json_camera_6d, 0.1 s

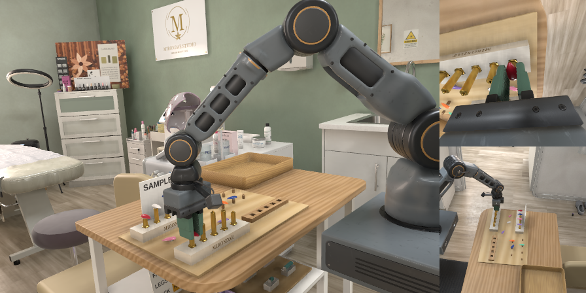R -64 186 745, 6 98 20, -68 19 -71, 16. Base. Camera 391, -5 -98 -19
{"arm": {"position": [-0.064, 0.186, 0.745], "rotation": [0.734, 0.087, -0.674, -0.676, 0.187, -0.713], "gripper": 0.016}, "base": [0.000, 0.000, 0.000]}

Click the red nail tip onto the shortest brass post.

{"arm": {"position": [-0.064, 0.187, 0.744], "rotation": [0.734, 0.088, -0.674, -0.676, 0.187, -0.713], "gripper": 0.000}, "base": [0.000, 0.000, 0.000]}
